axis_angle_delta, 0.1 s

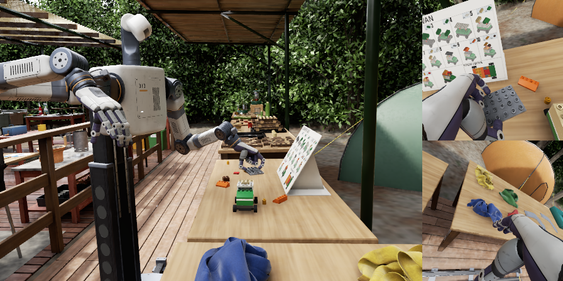R 359 -450 357, 0 0 -100, 100 0 0, 96, tips 15 -12 123, 21 106 124, 4 106 125, -13 107 122, -28 104 102. L 452 294 110, 23 -27 -93, -76 -65 0, 36, tips 15 -12 111, 15 -82 111, 6 -45 63, -10 -43 56, -22 -41 51. Base. Camera 967 -1036 468, -47 87 -15, 88 47 -4

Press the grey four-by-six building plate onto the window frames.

right position: 0.0 0.0 0.0
left position: 0.8 -6.2 1.7; rotation: -0.05 0.02 -1.00 12.5; gripper: 2.1; thumb: 0.0 -1.2 -0.2; index: 0.2 1.2 -0.3; middle: 0.0 0.0 0.0; ring: 0.0 0.0 0.0; little: 0.0 0.0 0.0
base: 0.0 0.0 0.0
